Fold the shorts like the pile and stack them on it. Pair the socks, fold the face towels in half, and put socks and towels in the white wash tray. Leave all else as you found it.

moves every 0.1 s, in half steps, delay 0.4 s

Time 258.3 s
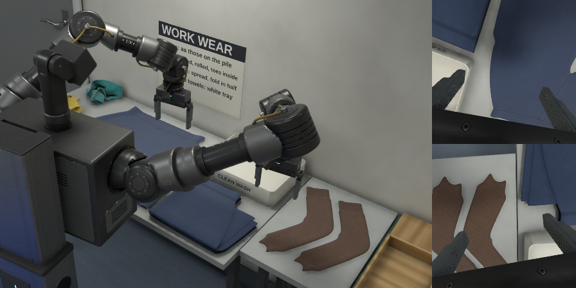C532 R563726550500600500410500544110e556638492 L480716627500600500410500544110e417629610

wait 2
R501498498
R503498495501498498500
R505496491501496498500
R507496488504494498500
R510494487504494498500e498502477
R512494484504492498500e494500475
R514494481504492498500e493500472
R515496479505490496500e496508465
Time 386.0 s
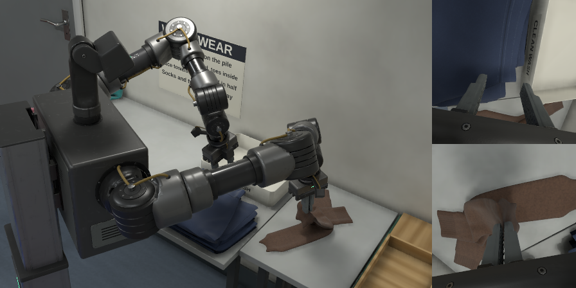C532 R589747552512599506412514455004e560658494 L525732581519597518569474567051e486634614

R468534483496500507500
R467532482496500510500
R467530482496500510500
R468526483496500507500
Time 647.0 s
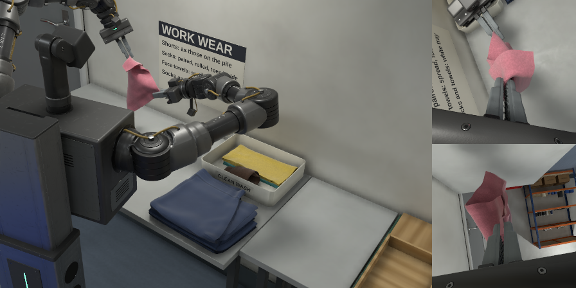C532 R462706663423548543455507411003e549667579 L437680678548587486414543472004e352618640

R513458490490514466500 L493508503491496492500
R512456491490514466500 L495508504491496492500
R510458492492514467500 L495508504492498490500
R505456496493514465500 L495508504492498490500
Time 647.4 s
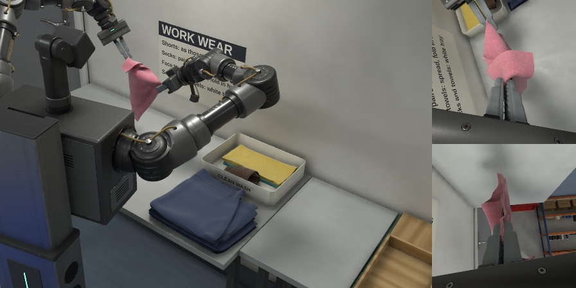C532 R465698661440566545450513415003e545649577 L435681678553583481417546468004e348622643

R502458497491514464500 L495510504492498490500
R498456499490514466500 L495510504491496492500
R497454501490514466500e406420508 L493510503491496492500
R493454503490512466500 L493510503491498492500
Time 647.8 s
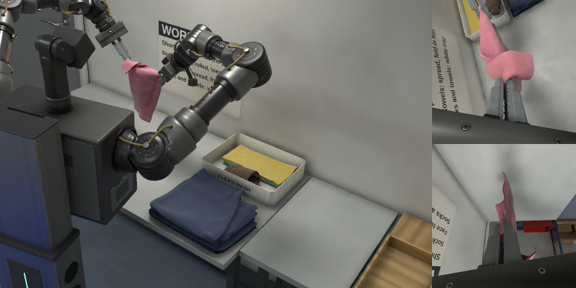C532 R467689659461580546446521419003e535633578 L435683679558579478420548464004e344626646

R493456503492512467500 L493512503493498493532
R494472501495508478500 L496508502496498495500
R497488501499504490500
hold
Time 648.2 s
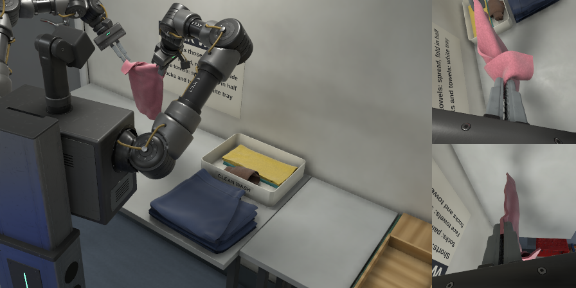C532 R467682659482588543444527421003e517617579 L434685680562575475423550460004e340631648

hold
hold
hold
hold
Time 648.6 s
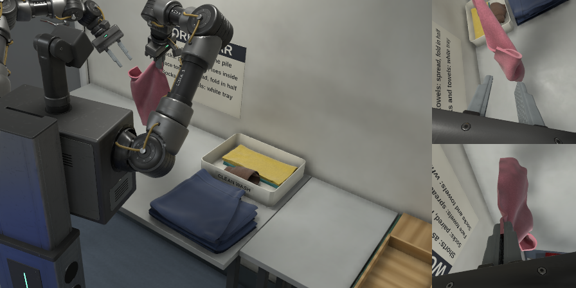C532 R466678660492591542444531423003e508613580 L433686680563573474425551459036e339633649

hold
hold
hold
hold
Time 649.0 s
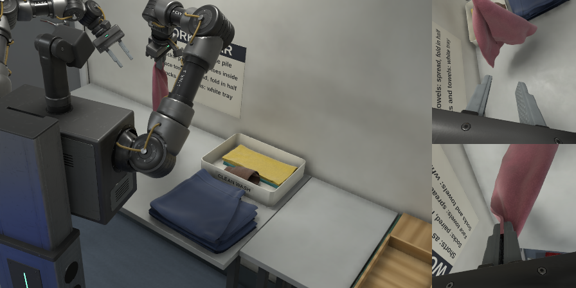C532 R466678660492591542444531423003e508613580 L433686680563573474425551459036e339633649

hold
hold
R503498499500502496500 L483478508496496502503
R504496498498504492500 L464456516491488506508
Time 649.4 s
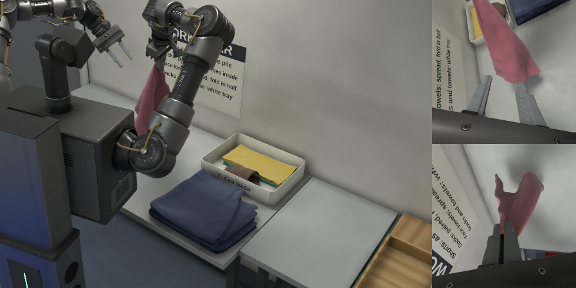C532 R466678660492591542444531423003e509613580 L433686680563573474424551459036e339633649

R505494496497504489500 L452446520480476509500
R501494494496504488500 L457456516468466511509
R505494496496506488500 L474484512458460512500
R506494499495506490500 L494510506452456513500
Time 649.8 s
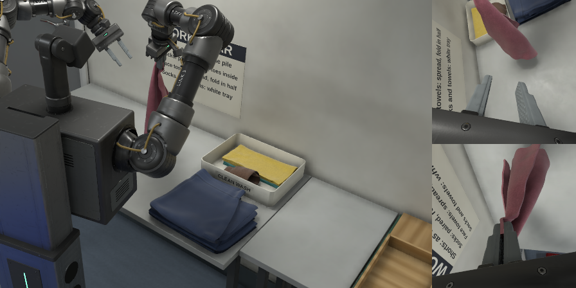C532 R467678660495591541444531423003e507612580 L430682682563573474425548455036e337631648

R506496499496504491500 L505530503447456514500
R504496498496504491500 L509534501445456513500
R505494496497504489500 L507536500445456513500
R505494496496504488500 L507534500445456513500
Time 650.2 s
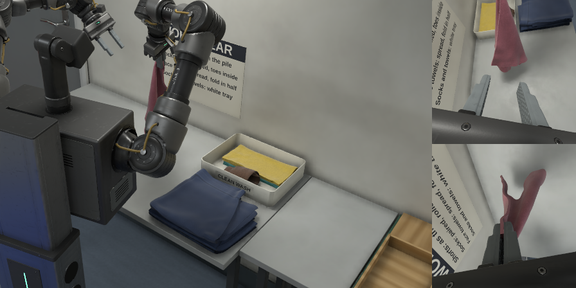C532 R467677659504592538444533424003e501610580 L425678684565570471440523423045e335632648

R505494496496504488500 L506534499444458515500
R505494496495504490500 L507534497443458516503
R505494496496504491500 L507534497443460516500
R505494496497504489500 L508532495443460516500
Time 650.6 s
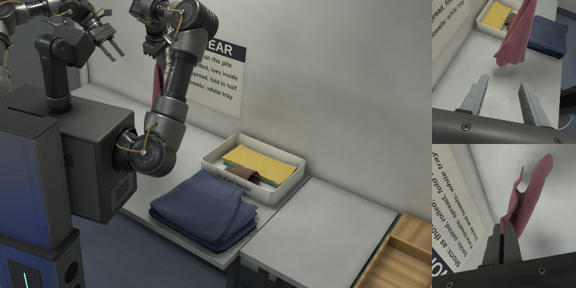C532 R468676658510593536445535424003e495608581 L426684684568565466462491408045e334642653

R505494496497504489500 L505532496442462518500
R502494497496504491500 L505534496439462519500
R502496497497504493500 L504532498442464518500
R503500499 L505532496444466519500
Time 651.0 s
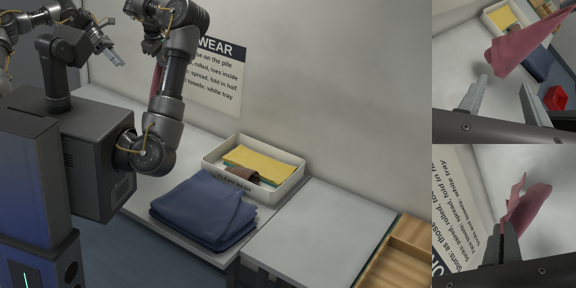C532 R469675657517593532445536425003e490607581 L427691684571558461491452413048e334652657

L503532495438466521500
L502534492435466521500
L500532496438468521500
L499526494444472519500
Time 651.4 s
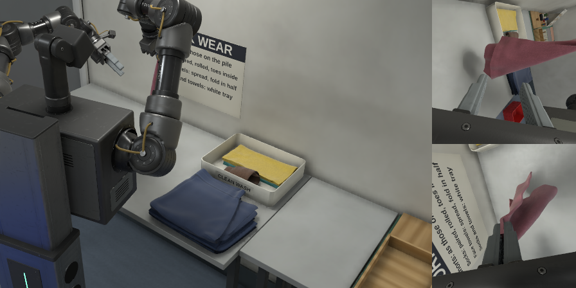C532 R469674657522593530445537425003e485607582 L428697683575551457518422440048e333663659

L499526494444472519500
L500528493440472522500
L499530494436472524500
L497530493433474525500
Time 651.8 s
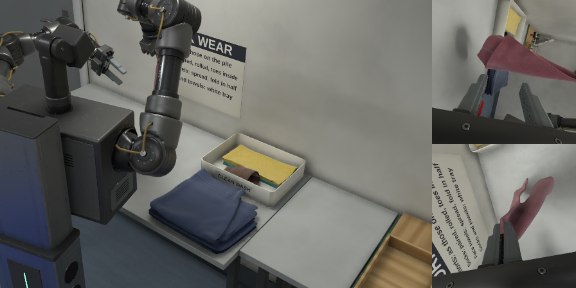C532 R469674657522593530445537425003e485607582 L428704682578542454541410488048e332674660

L497530493431474524500
L495530492433474525500
L495528492437476522500
L495526492440480522500
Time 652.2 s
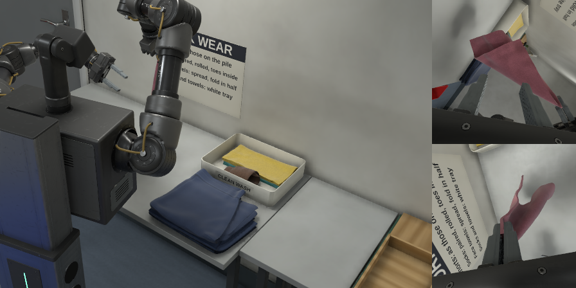C532 R470674657522593530445537425003e485607582 L428709681581535453552420529048e332684660

L494526491435480521500
L493526493431480524503
L493526493433482525500
L493522493441486520500
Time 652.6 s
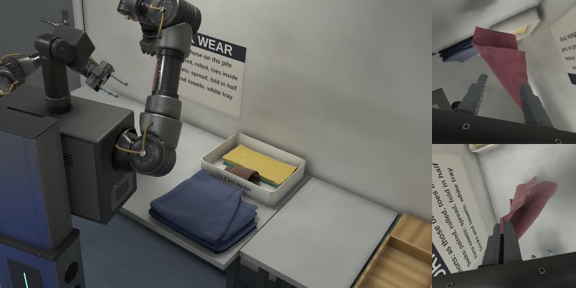C532 R469674657522593530445537425003e485607582 L427715680584526453554450568048e330695659

L496514495462490512500
hold
hold
hold
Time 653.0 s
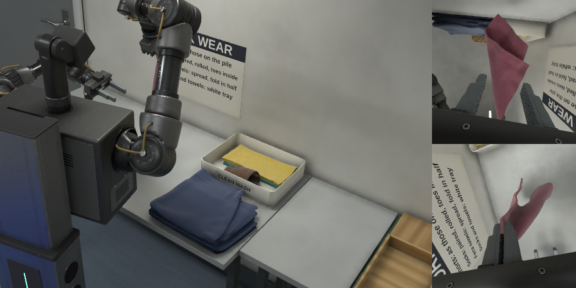C532 R469674657522593530445537425003e485607582 L425721678587518453548497588051e330705656

hold
hold
hold
hold
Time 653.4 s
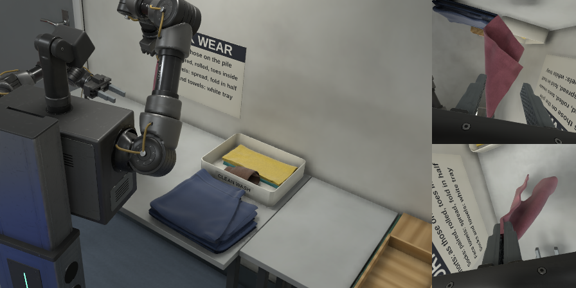C532 R470674657522593530445537425003e485607582 L425721678587517454547500589051e329707656

hold
hold
hold
hold
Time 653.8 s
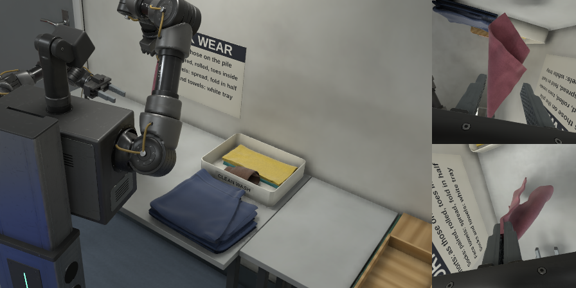C532 R469674657522593530445537425003e485607582 L425721678587517454547500588051e329707656

hold
hold
hold
hold
